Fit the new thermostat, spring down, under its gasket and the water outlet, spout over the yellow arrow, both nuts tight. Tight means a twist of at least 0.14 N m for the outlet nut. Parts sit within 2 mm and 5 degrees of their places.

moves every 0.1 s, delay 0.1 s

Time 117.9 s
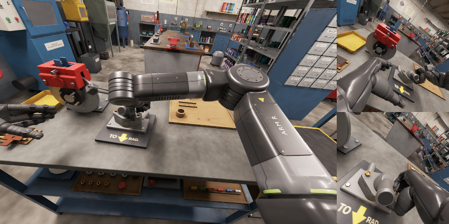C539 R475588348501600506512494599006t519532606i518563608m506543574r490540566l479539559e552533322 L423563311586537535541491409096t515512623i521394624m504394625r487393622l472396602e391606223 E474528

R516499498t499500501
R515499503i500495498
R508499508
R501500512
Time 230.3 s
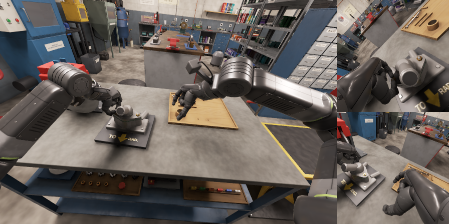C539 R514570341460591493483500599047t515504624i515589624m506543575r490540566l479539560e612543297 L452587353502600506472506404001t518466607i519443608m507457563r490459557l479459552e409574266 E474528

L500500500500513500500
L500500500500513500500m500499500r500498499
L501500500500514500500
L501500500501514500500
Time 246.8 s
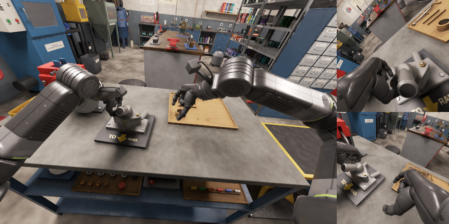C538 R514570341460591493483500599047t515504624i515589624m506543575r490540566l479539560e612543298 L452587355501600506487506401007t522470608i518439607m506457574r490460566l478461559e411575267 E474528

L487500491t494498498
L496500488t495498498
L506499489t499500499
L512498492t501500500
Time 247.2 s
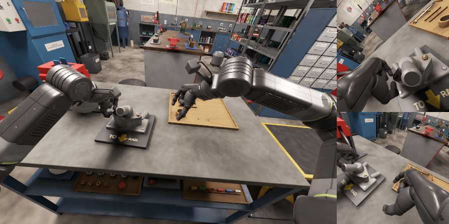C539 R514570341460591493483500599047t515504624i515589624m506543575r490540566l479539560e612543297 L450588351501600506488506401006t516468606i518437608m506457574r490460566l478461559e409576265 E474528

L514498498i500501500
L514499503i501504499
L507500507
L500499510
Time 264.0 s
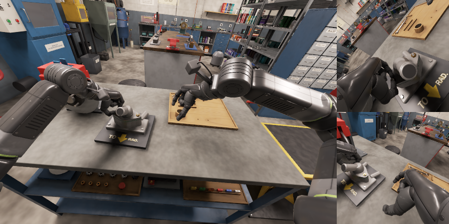C538 R514570341460591493483500599047t515504624i515589624m506543575r490540566l479539560e612543298 L452588353503600505454506411002t517467607i519444609m507456563r490459557l478459552e409574266 E474528

Li505522483r499499499
hold
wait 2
L498500500501501500500
hold
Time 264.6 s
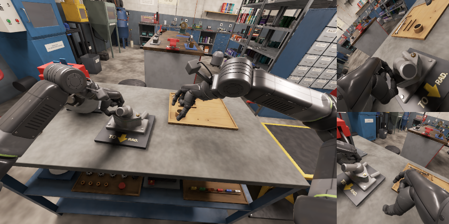C538 R514570341460591493483500599047t515504624i515589624m506543575r490540566l479539560e612543297 L452588353503600505453506412002t517466607i519444609m507455563r490458556l478458551e409574266 E474528

hold
hold
hold
L499500499500503500500
L499500499500505500500
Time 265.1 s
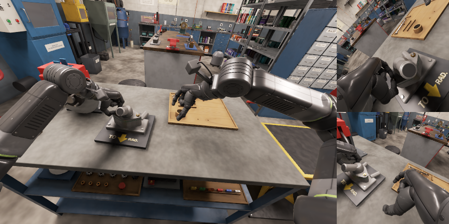C538 R514570341460591493483500599047t515504624i515589624m506543575r490540566l479539560e612543298 L452588353503600505452506412002t517467607i519444609m507455563r490458556l478458551e409574266 E474528

L499500499500507500500
L499500499500507500500
L499500499500507500500
L499500499500507500500
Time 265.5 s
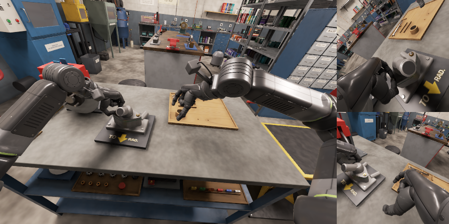C538 R514570341460591493483500599047t515504624i515589624m506543575r490540566l479539560e612543297 L452588353503600505445506417002t518466607i518444609m507455563r490458556l478458551e410574266 E474528

L499500499500507500500
L499500499501507500500
L499501499501507500500
L500501499500507500500
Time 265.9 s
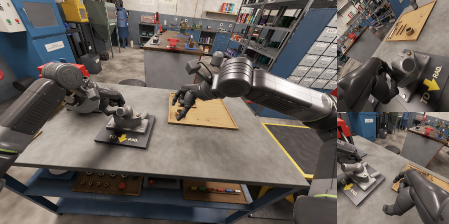C538 R514570341460591493483500599047t515504624i515589624m506543575r490540566l479539560e612543297 L452588353504600504438506422002t519467607i518444609m507455563r490458556l478458551e411573267 E474528

L500501499500507500500
L500501499500507500500
L500501499500508500500
L500501498500507500500
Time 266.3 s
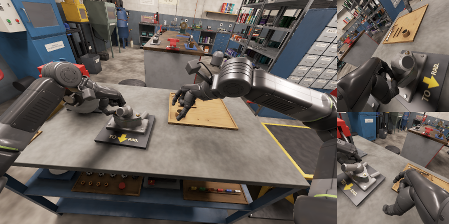C538 R514570341460591493483500599047t515504624i515589624m506543575r490540566l479539560e612543297 L452588353504600504431506427002t520467607i518443609m507455563r490458556l478458551e412572268 E474528

L500501498500505500500
hold
hold
L500499498500500500500
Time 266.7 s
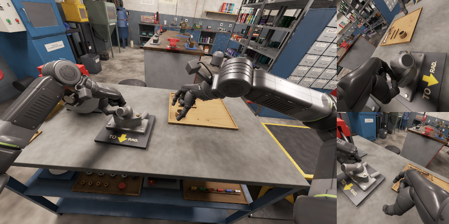C539 R514570341460591493483500599047t515504624i515589624m506543575r490540566l479539560e612543297 L452588353504600504427506432002t520467607i518443610m507455563r490458556l478458551e413571268 E474528

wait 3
L500499498500500500500
hold
hold
Lt499478484i505523482
Lt499478486i505522483
Lt499489494i502512493
Lt500501500i500501500
Li500499500
Lt500502500i500498500
L499499499t501503500i500497500
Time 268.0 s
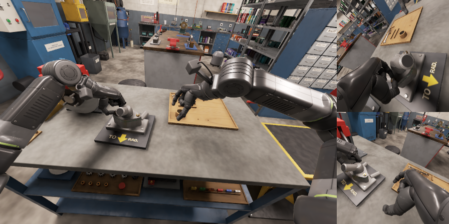C539 R514570341460591493483500599047t515504624i515589624m506543575r490540566l479539560e612543297 L452588353504600504428505431003t520467607i518443610m507455563r490458556l478458551e413571268 E474528

Lt500504500i499496500
Lt499504500i499492499m500501505r500502503l501502502
Lt498501499i499495498m500500506r500502506l501502506
Lt498499499m500500506r500502506l500501504
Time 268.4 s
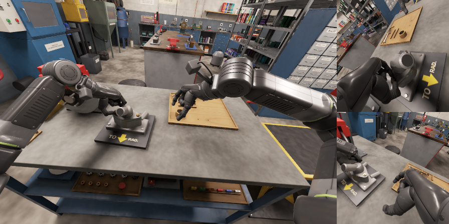C539 R514570341460591493483500599047t515504624i515589624m506543575r490540566l479539560e612543297 L452588353504600503427505432010t520472607i518438610m507456564r490458557l478459551e413571268 E474528

Lm500500506r500500503l500501503
Lt499499500i500501500m500501505r500500502l500500502
Lr500500502
hold
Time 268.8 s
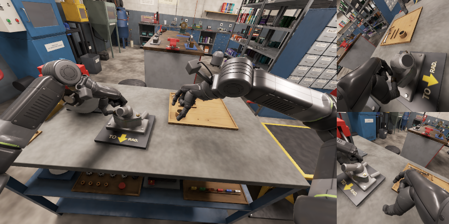C539 R514570341460591493483500599047t515504624i515589624m506543575r490540566l479539560e612543297 L452588353504600504427505432010t518471606i517435608m507456572r490460562l478461556e413571268 E474528

Lr500500502l500500502
Lr500500502
L500499498500499500500m499500501
L500500498501493500500l501500501
L501500498502486499500
L500500498501482499500
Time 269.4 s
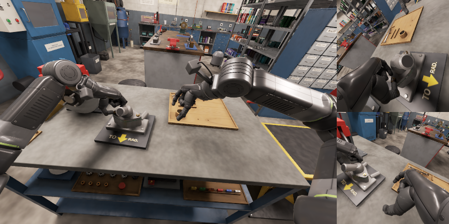C539 R514570341460591493483500599047t515504624i515589624m506543575r490540566l479539560e612543297 L452588353504600504429506429009t518470607i518436608m506457574r490460566l478461559e412572268 E474528

L499499499501481500500
L499499499500481500500
L500500498500481500500
L500499498500481500500
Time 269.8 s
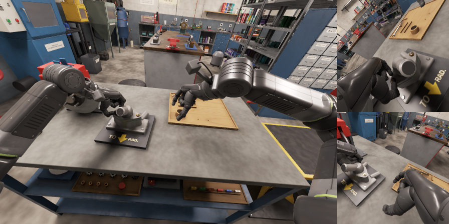C539 R514570341460591493483500599047t515504624i515589624m506543575r490540566l479539560e612543297 L452588353503600506452507412009t518470607i518436608m506457574r490460566l479461559e409575266 E474528

L499499498500481500500
L499498498500481500500
L500499498500481500500
L500498499500481500500
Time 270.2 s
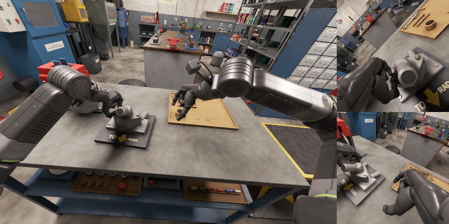C539 R514570341460591493483500599047t515504624i515589624m506543575r490540566l479539560e612543297 L452588353502600507477507403009t518470607i518436608m506457574r490460566l479461559e410576266 E474528

L500499498500481500500
L499499498500481500500
L500499498500482500500
L500499499500481500500
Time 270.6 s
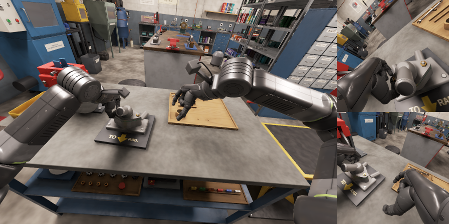C539 R514570341460591493483500599047t515504624i515589624m506543575r490540566l479539560e612543297 L452588353500600507499507400009t518470607i518436608m506457574r490460566l479461559e411576266 E474528

L500498499500481500500
L499500498500481500500e509495506
L499500498500483500500
L499500498500489500500
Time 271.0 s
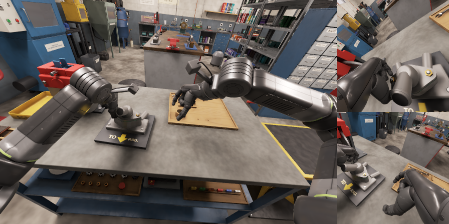C539 R514570341460591493483500599047t515504624i515589624m506543575r490540566l479539560e612543297 L452588353499600507525507403009t518470607i518436608m506457574r490460566l479461559e415575268 E474528

hold
L500500499
hold
Lt500499500i500501500
L499499499t500495500i501505500
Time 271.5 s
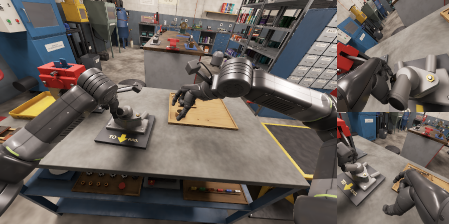C538 R514570341460591493483500599047t515504624i515589624m506543575r490540566l479539560e612543297 L452589353498600506535506406009t518470606i518436608m506457574r490460566l479461559e416575269 E474528

L498498500500500501500
Li501506499
Lt500501500i500506500
L499498499500500500500t500502500i500505500
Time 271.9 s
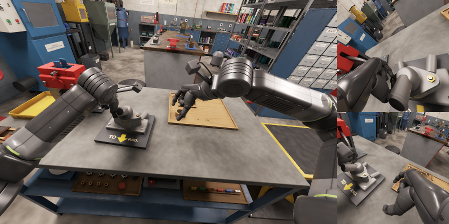C538 R514570341460591493483500599047t515504624i515589624m506543575r490540566l479539560e612543297 L451588353497600506534507406003t518467607i519442608m506457574r490460566l479461559e416574270 E474528

Lt500497498i500504498
Lt501487493i502510492m500500498r500500498l500500498
Lt502483491i503513490m501500497r500500497
Lt501489494i502509494l501500497
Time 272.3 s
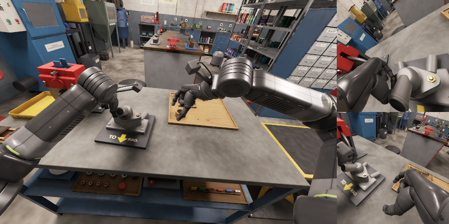C538 R514570341460591493483500599047t515504624i515589624m506543575r490540566l479539560e612543297 L451588353497600506534506406002t518467607i518443608m506457573r490460565l479461559e416574270 E474528

Lt501488494i502511494m500500497r500500497
Lt502485492i503513492m500500497r500500497l501499498
Lt501483491i503515491m500500497l500500498
Lt502481489i504517489m500500497r500500497l500500498
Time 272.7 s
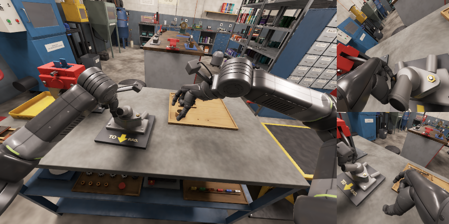C538 R514570341460591493483500599047t515504624i515589624m506543575r490540566l479539560e612543297 L451588353497600506535506406002t518467607i518443608m507457569r490460561l479460555e416574270 E474528

Lt502479487i504519487m500500497l500500498
Lt503477485i505521485m500500497r500499497l500499498
L499499499500501500500m500500497l500499498
Lr500499498l500499498
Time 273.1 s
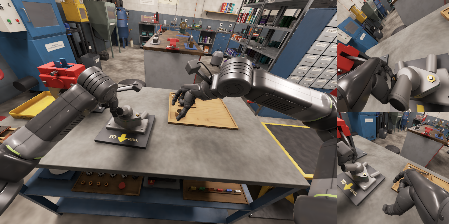C538 R514570341460591493483500599047t515504624i515589624m506543575r490540566l479539560e612543297 L451588353497600506535506406002t518467607i518443608m507457566r490460558l478460553e416574270 E474528

Lm500499498r500499498
hold
hold
Lm500499499r500498499l500499499
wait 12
L499500499500503500500
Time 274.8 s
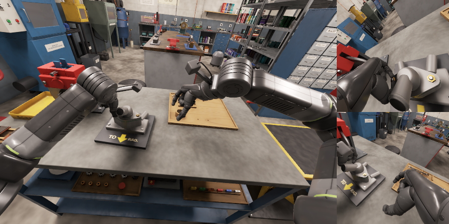C538 R514570341460591493483500599047t515504624i515589624m506543575r490540566l479539560e612543297 L451588353497600506534506406003t518467607i518443608m507455562r490457555l478458550e416574270 E474528

L499500499500506500500
L499500499501508500500
L499500499501508500500
L500500500500508500500
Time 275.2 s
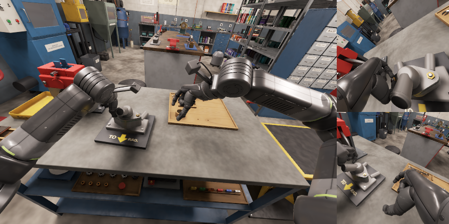C538 R514570341460591493483500599047t515504624i515589624m506543575r490540566l479539560e612543298 L451588353498600506526507404003t519467607i518443609m507455562r490457555l478458550e414574269 E474528

L500500500500508500500
L500500500500508500500
L500500499501509500500
L500500499500509500500
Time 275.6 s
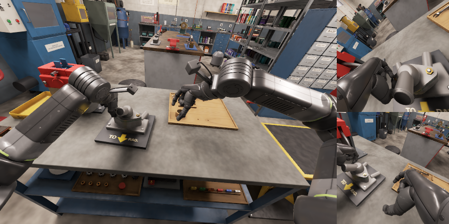C538 R514570341460591493483500599047t515504624i515589624m506543575r490540566l479539560e612543298 L451588353498600506516506401003t520467607i518443609m507455562r490457555l478458550e413575268 E474528

L500500500500508500500
L500501500500508500500
L500501499501508500500
L501501499500508499500t499477484i505521483
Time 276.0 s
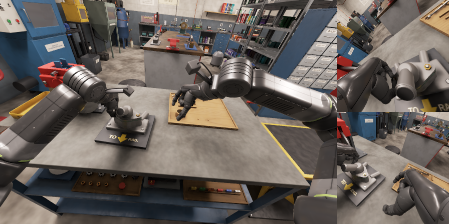C538 R514570341460591493483500599047t515504624i515589624m506543575r490540566l479539560e612543298 L451588353499600507506507400003t521467607i518443609m507455562r490457555l478458550e412575267 E474528

L501501500500508499500
L501501500500509500500
L501501499500509500500
L501501499500508500500
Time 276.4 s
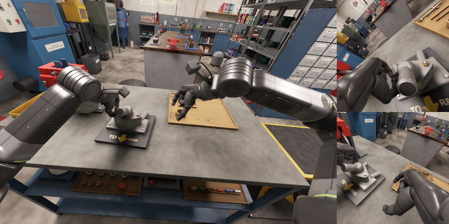C538 R514570341460591493483500599047t515504624i515589624m506543575r490540566l479539560e612543298 L451588353500600506496506400003t521467607i518443609m507455562r490457555l478458550e411575267 E474528

L501501499500508500500
L502501499500508500500
L502501499500508500500
Lt497477485
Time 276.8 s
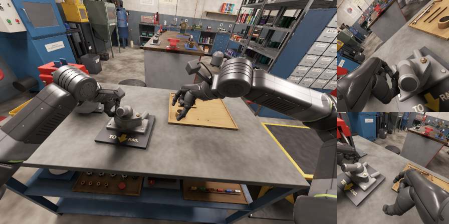C538 R514570341460591493483500599047t515504624i515589624m506543575r490540566l479539560e612543297 L451588353500600506486506401003t521467607i518443609m507455562r490457555l478458550e410576266 E474528

hold
hold
L500499499500500500500
hold
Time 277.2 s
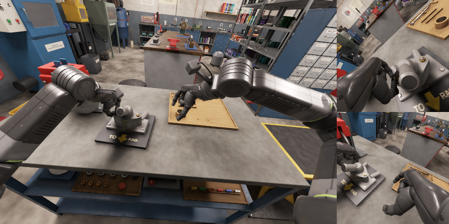C538 R514570341460591493483500599047t515504624i515589624m506543575r490540566l479539560e612543297 L451588353500600506484506402002t518467607i518443609m507455562r490457555l478458550e410576266 E474528

hold
hold
L499499499
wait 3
Lt500484490i504517488
Lt500495497i501505497
Lt500501500i500499500
Lt500502500
Lt500503500i500497500
Lt500503500
Lt500504500i499493500m500501502r500501502l500501501
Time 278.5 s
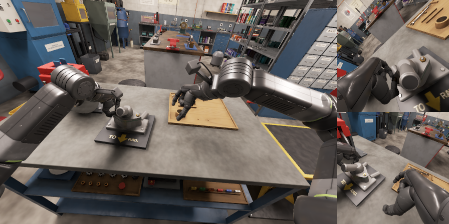C538 R514570341460591493483500599047t515504624i515589624m506543575r490540566l479539560e612543297 L451588353500600506484506402006t518469607i518441609m507455562r490457555l478458550e410575266 E474528

Lt500501500m500501506r500502504l500501503
Li499497499r500502507l501502506
Lm500500506r500500505l501501504
Lm500500506r500501503
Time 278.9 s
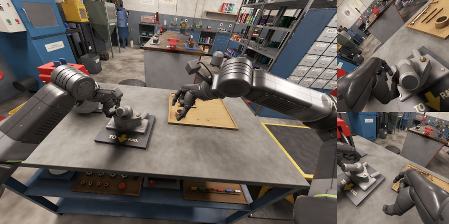C538 R514570341460591493483500599047t515504624i515589624m506543575r490540566l479539560e612543297 L451588353500600506484506402010t518471607i517436608m507456568r490459561l478460555e410575266 E474528

Lr500500502l500500502
Lm500500503
Lr500500502
Lm500500501r500500502l500500502
hold
L502499499500505499500r500501502
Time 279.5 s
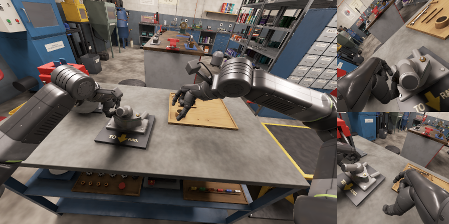C538 R514570341460591493483500599047t515504624i515589624m506543575r490540566l479539560e612543297 L451588353500600506484506402009t518470607i518436608m507456574r490459564l478460558e410576266 E474528

L505500499500511499500l501501501
L505500499501515499500
L502500499501517500500
L500499499500517500500
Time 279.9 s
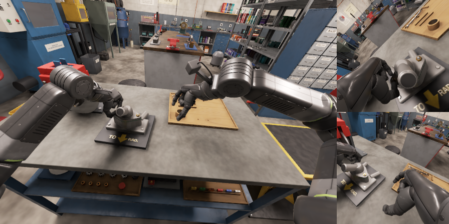C538 R514570341460591493483500599047t515504624i515589624m506543575r490540566l479539560e612543297 L452588353502600506472506404009t518470607i518436608m507456574r490460566l479461560e410576266 E474528

L500500499500516500500
L500500499500512500500t500500499
hold
hold
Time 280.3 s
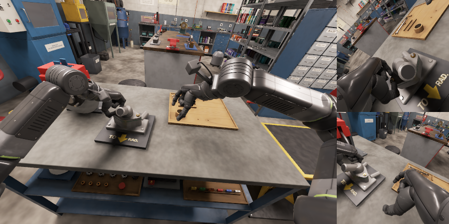C538 R514570341460591493483500599047t515504624i515589624m506543575r490540566l479539560e612543297 L453589353503600506452506413009t518470606i518436608m507456574r491460566l479461560e410575266 E474528

hold
L498498499500500499500t500497500i501504500
L496497499t500495501i501505500
Li501505500
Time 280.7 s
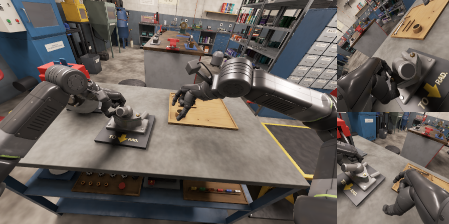C538 R514570341460591493483500599047t515504624i515589624m506543575r490540566l479539560e612543297 L452589353503600505451506413007t518469606i518438608m507456574r491460566l479461560e410575266 E474528

Lt499502500i500505500
Li500505500
Li500505500
Lt500501500i500501500
